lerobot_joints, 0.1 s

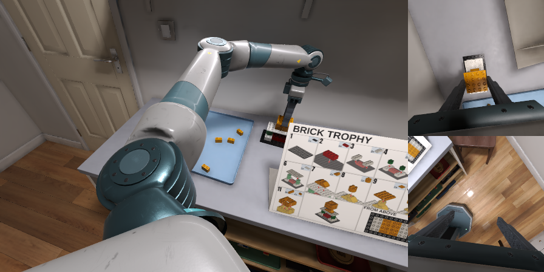R joints 109 59 -89 130 -71 97 -108, 440 -280 246, 0 0 -100, 0 -100 0, 128. L joints 100 58 -106 73 -83 85 147, 660 538 125, 0 0 -100, -73 -69 0, 63. Torso joints 658. Base. Head 68 41. Camera 87 78 591, 28 70 -66, 93 -38 0
{"right_j1.pos": 109.4, "right_j2.pos": 58.6, "right_j3.pos": -89.3, "right_j4.pos": 129.9, "right_j5.pos": -71.2, "right_j6.pos": 96.6, "right_j7.pos": -107.6, "right_grip.pos": 100, "left_j1.pos": 100.3, "left_j2.pos": 57.9, "left_j3.pos": -105.5, "left_j4.pos": 72.6, "left_j5.pos": -82.8, "left_j6.pos": 84.9, "left_j7.pos": 147.1, "left_grip.pos": 49, "t1.pos": 658.1, "forward.pos": 0.0, "left.pos": 0.0, "turn_left.pos": 0.0, "pan.pos": 67.7, "tilt.pos": 41.1}

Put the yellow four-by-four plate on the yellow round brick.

{"right_j1.pos": 109.3, "right_j2.pos": 58.5, "right_j3.pos": -89.3, "right_j4.pos": 129.7, "right_j5.pos": -71.2, "right_j6.pos": 96.6, "right_j7.pos": -107.7, "right_grip.pos": 100, "left_j1.pos": 99.1, "left_j2.pos": 57.8, "left_j3.pos": -105.7, "left_j4.pos": 72.4, "left_j5.pos": -82.9, "left_j6.pos": 83.8, "left_j7.pos": 147.0, "left_grip.pos": 41, "t1.pos": 657.9, "forward.pos": -0.2, "left.pos": 0.0, "turn_left.pos": 0.0, "pan.pos": 67.7, "tilt.pos": 41.1}
